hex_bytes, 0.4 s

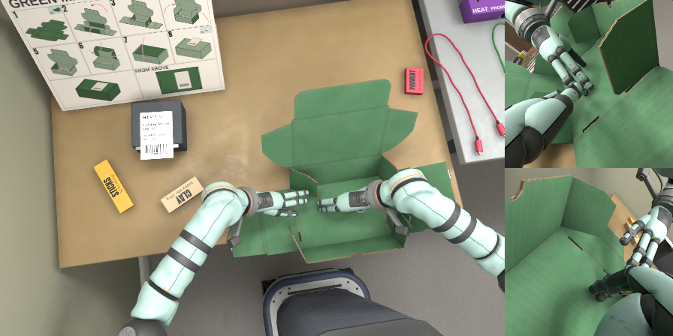R 213 977 100, -2 100 0, -100 -2 -2, 81, tips 13 -6 103, 18 90 104, 4 90 105. L 44 971 101, 7 100 1, -96 7 -25, 25, tips 46 -87 62, 23 -120 82, 4 -129 86. Base. Camera 1810, 0 98 20, 100 0 0

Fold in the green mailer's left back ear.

8058047FE80080080000080080080080080080080080080096BB6072D8747DB762AEA8008008008008008007F87F07F2800800800
